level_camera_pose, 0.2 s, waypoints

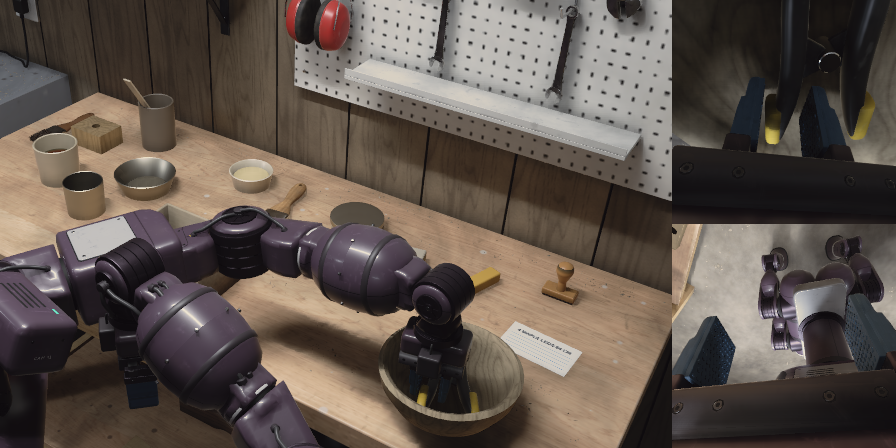R -235 834 856, 0 100 0, 22 0 -97, 94. L 178 903 918, 0 100 0, 94 0 -34, 32. Camera 973, 2 56 83, 100 -4 0
R441708464500600500522500403094 L545726479500600500594500466032

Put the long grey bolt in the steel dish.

R441709464500600500523500403094 L544722480501600500594499466032
